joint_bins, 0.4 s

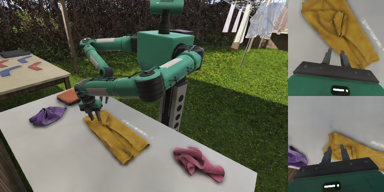R joints 85 47 -112 132 -125 71 54, 438 -168 898, 24 4 -97, -62 78 -12, 30. L joints 88 16 -104 86 97 -78 -67, 573 9 918, -15 0 -99, -69 72 10, 30. Torso joints 683. Base. Camera 802 706 1461, -56 -66 -49, -77 63 3

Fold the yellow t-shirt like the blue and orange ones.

113 131 137 125 121 128 172 69 116 94 134 86 135 115 69 69 129 128 128 128
